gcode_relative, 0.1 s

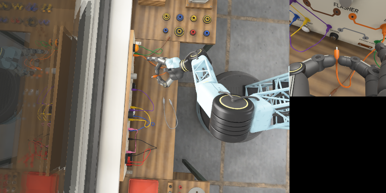R 723 -112 168, 68 15 -72, 24 -97 3, 3, tips 0 -16 159, 30 94 177, 0 10 161, -30 94 177. Base. Camera 792 120 1467, 0 -9 -100, -100 -3 1

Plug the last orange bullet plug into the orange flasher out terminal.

G91 G1 X6.7 Y-0.7 Z1.1 A0.1 B0.3 C-3.1 S0.0
M100 (thumb) 0.0 1.0 -1.0
M100 (middle) 0.0 -1.0 -1.0
